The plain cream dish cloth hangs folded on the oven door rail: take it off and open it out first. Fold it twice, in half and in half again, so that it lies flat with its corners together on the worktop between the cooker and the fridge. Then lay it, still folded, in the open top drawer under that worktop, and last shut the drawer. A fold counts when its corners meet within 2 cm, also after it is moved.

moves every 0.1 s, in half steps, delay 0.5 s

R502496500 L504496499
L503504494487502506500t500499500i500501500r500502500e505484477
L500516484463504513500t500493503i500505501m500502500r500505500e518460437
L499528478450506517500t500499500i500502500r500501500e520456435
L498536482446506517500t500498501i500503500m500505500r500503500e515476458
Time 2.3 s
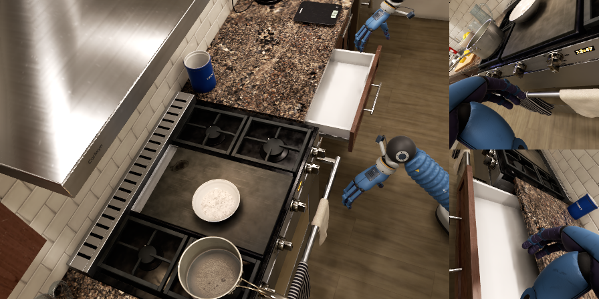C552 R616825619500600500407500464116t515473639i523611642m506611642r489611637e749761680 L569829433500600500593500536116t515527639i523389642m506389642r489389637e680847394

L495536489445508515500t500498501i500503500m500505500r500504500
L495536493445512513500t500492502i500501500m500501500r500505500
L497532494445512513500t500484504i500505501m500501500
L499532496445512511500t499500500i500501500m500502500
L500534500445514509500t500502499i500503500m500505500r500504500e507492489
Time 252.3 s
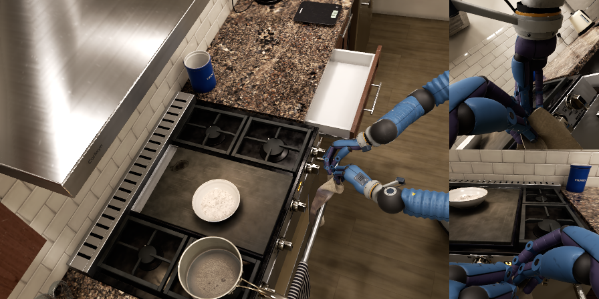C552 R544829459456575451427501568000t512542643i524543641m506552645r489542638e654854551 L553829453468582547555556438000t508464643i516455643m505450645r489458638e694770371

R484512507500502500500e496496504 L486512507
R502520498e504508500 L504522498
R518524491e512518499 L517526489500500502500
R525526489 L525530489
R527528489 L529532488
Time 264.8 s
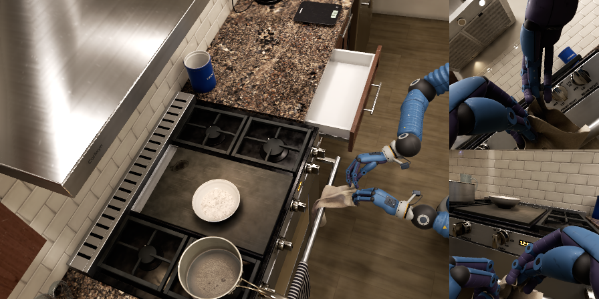C552 R567849455453572448413471538000t509546641i522536639m505554647r489542638e664865577 L569859447435564541559577474000t508464643i516455643m505450645r489458638e724836361

R484532507 L484532509
R494532504502502506500 L490534508502498506500
R508534498507502518500 L500538504507498516500
R520536493511500527500 L508546500509500524500
R525534489514500533500e527526511 L512546493511500527500
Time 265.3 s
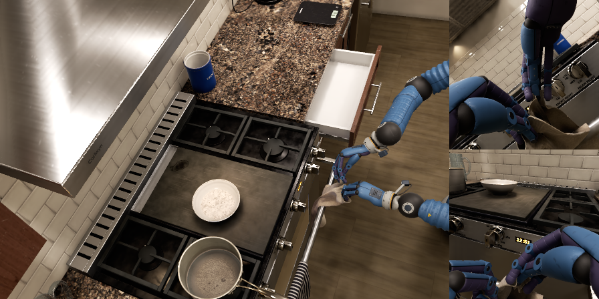C552 R557849460466575443409489540000t509546641i522536639m505554647r489542638e659860576 L561857450447576537570564469000t508464643i516455643m505450645r489458638e709811361

R527534487514500533500e526524507 L516544493512500529500
R525532489514500531500e526524503 L514540493513498527500
R524528491512500529500e524522501 L512534493513496523500
R520522493512500529500 L510528495513496521500
R518520493511500527500 L510522497515498519500
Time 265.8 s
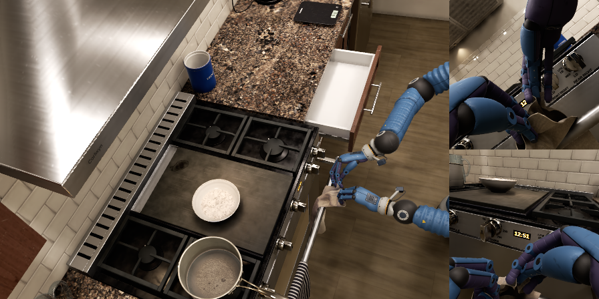C552 R556859460458573446411478539000t509546641i522536639m506554647r489542638e664865578 L558867452440569540564571472000t508464643i516455643m505450645r489458638e712830369

R518520493511500527500 L508522498515498519500
R516518493511500527500 L508522498515496519500
R516520493513500527500 L508522498515496519500
R514514493509500524500 L506514500511498515500
R510506495505500512500 L504504500
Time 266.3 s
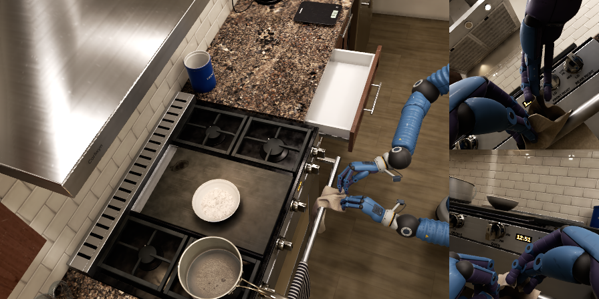C552 R561867458438565455421449535000t509546641i522536639m506554647r489542638e671871580 L560877451426549546547587482000t508464643i516455643m505450645r489458638e723856381

L502498500502498502500
hold
hold
hold
hold
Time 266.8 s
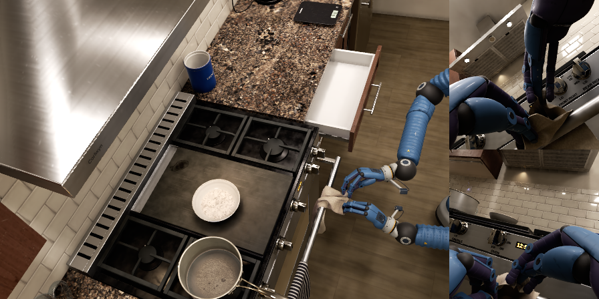C552 R563872457425554461435429528000t509546641i522536639m506554647r489542638e676875580 L561882450419532549533594494000t508464643i516455643m505450645r489458638e726866392

hold
hold
R502496500500500502500
hold
hold
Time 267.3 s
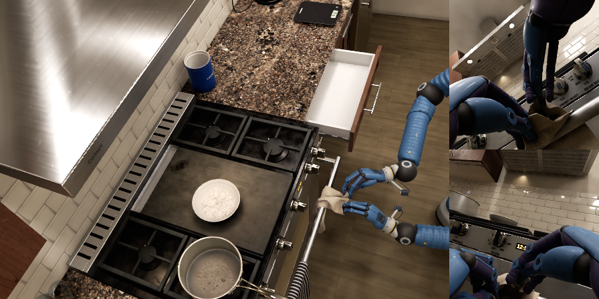C552 R564872457423552462437427528000t509546641i522536639m506554647r489542638e676875580 L561882450418530549531595495000t508464643i516455643m505451645r489458638e727867393

hold
hold
hold
hold
hold
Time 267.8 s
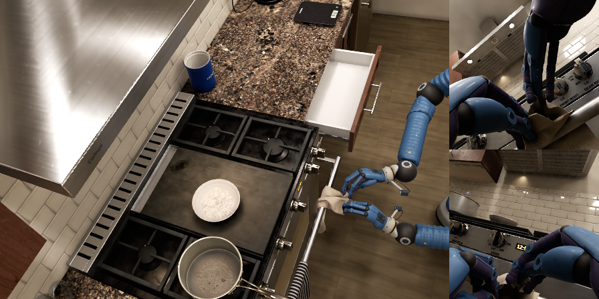C552 R564872457423551462438427528000t509546641i522536639m506554647r489542638e676875580 L561882450418530549531595495000t508464643i516455643m505451645r489458638e727867393

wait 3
R498482506493500486500e488490503 L500484504499500490500
R493468514486500471500 L500472508497498480500
R491460516484500465500 L501466510495498476500
R493464518486500465500 L501470512495498476500
R491464518486498465500 L497468512495498476500
R487464519486500467500e472476505 L495468512495498476500
R483464521486500469500 L495464514493498476500
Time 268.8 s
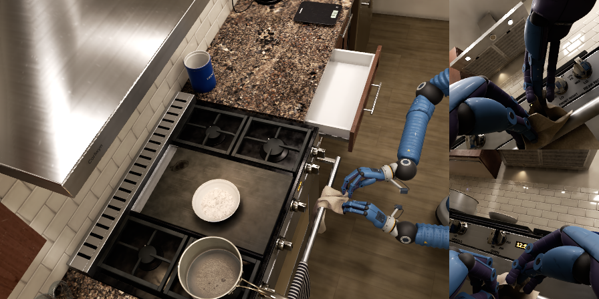C552 R564872457425553461435430529000t509546641i522536639m506554647r489541638e675875580 L561882450419532549534594495000t508464643i516455643m505450645r489458638e727866392

R481462523489500473500 L493464516491500476500
R479462527489500475500 L491462518491500478500
R479462527491500476500 L491462516491500478500
R481468523491500476500 L493470516491500478500
R487474519491500478500 L497474512491500480500
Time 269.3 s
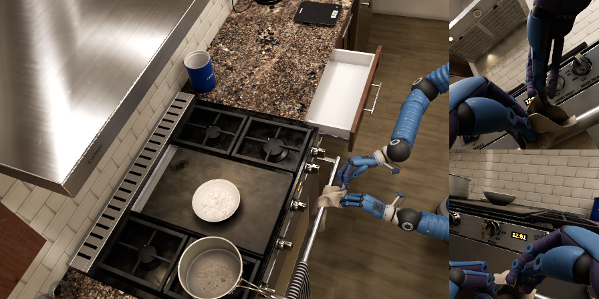C552 R561864462445569452417459537000t509546641i522537639m506554648r489541638e670870582 L560875453427552545554584492000t509464643i516455643m505450645r489458638e725861385

R501488510498500494500 L504490508498500494500
R514500501505500510500e507502510 L510500501504500508500
R527516489509500520500e516514509 L518516497507500518500
R535518484511500523500 L520518493509500522500
R539528482511500525500 L522530491511500523500
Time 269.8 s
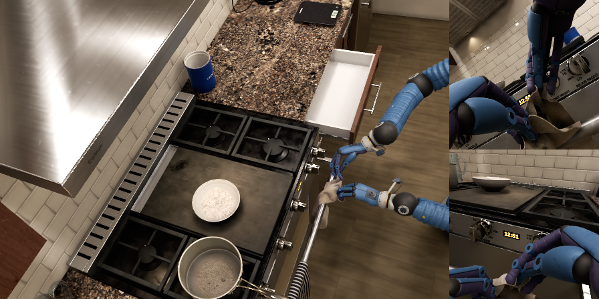C552 R556855468464574444409487540000t509546641i522537639m505554648r489541638e664864584 L558867458441571539572568485000t508464643i516455643m505450645r489458638e716847379

R535528482511500527500 L517528489511500525500
R533526482512500529500 L518530491511500525500
R527524487514500531500 L516528493511500527500
R525526489514500531500e524520501 L514528493511500527500
R523528489514500533500e522518501 L512528493511500527500
